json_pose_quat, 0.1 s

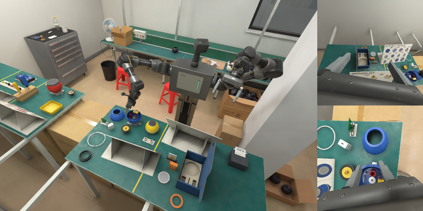R 466 -441 141, 15 -36 -92, -95 -30 -4, 50. L 504 255 581, 76 -21 -62, -26 -97 0, 110. Base. Camera 1300 151 1140, -69 -24 -68, -38 92 5
{"right": {"position": [0.466, -0.441, 0.141], "rotation": [0.101, 0.789, -0.583, 0.168], "gripper": 0.050}, "left": {"position": [0.504, 0.255, 0.581], "rotation": [0.058, 0.891, -0.118, 0.434], "gripper": 0.110}, "base": [0.000, 0.000, 0.000]}

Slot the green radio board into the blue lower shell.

{"right": {"position": [0.479, -0.467, 0.139], "rotation": [0.090, 0.833, -0.510, 0.194], "gripper": 0.060}, "left": {"position": [0.504, 0.256, 0.581]}}
